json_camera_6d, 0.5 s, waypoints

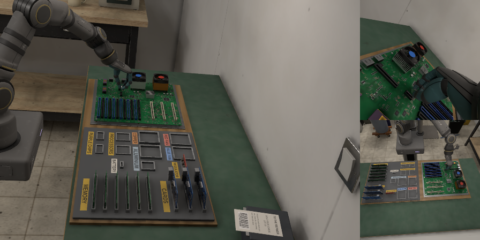R -221 -129 1653, -14 86 50, 98 6 17, 0, tips 13 34 104, 20 45 105, 5 45 105. Base. Camera 798, 13 -86 -49
{"arm": {"position": [-0.221, -0.129, 1.653], "rotation": [-0.117, -0.511, 0.852, 0.984, 0.059, 0.171], "gripper": 0.000, "thumb": [0.013, 0.034, 0.104], "index": [0.020, 0.045, 0.105], "middle": [0.005, 0.045, 0.105]}, "base": [0.000, 0.000, 0.000]}

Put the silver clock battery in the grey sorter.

{"arm": {"position": [-0.219, -0.126, 1.642], "rotation": [-0.117, -0.510, 0.852, 0.983, 0.060, 0.171], "gripper": 0.001, "thumb": [0.013, 0.043, 0.101], "index": [0.019, 0.041, 0.104], "middle": [0.005, 0.040, 0.103]}, "base": [0.000, 0.000, 0.000]}
